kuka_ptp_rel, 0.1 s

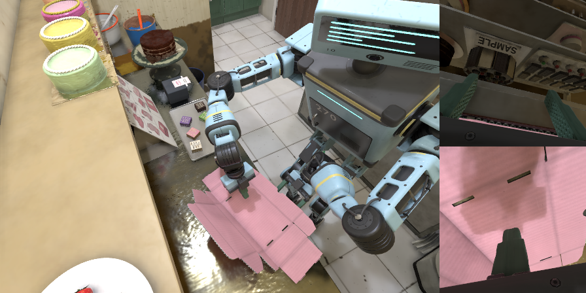R joints 105 25 -89 89 94 -71 -24, 511 -30 875, -9 34 -93, -99 5 11, 0. L joints 101 12 -128 129 14 -100 130, 372 56 787, 74 -3 -67, 4 100 0, 89. Torso joints 418. Base. Camera 773 259 1682, -31 -52 -79, -82 57 -6

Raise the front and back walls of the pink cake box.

R: PTP_REL {A1 -0.88, A2 -0.44, A3 -0.32, A4 -0.65, A5 -0.69, A6 0.71, A7 -0.28}
R: GRIP(0.4)
